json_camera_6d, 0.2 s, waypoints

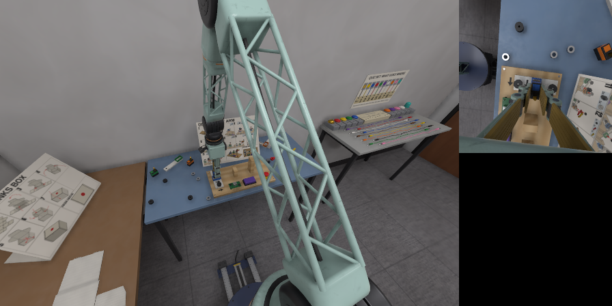R -78 114 991, 0 75 67, -31 -63 71, 23. Base. Camera 826, 0 -75 -66
{"arm": {"position": [-0.078, 0.114, 0.991], "rotation": [-0.950, 0.206, -0.234, -0.312, -0.633, 0.709], "gripper": 0.023}, "base": [0.000, 0.000, 0.000]}

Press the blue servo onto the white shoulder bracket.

{"arm": {"position": [-0.079, 0.116, 0.992], "rotation": [-0.948, 0.211, -0.238, -0.318, -0.627, 0.712], "gripper": 0.000}, "base": [0.000, 0.000, -0.001]}
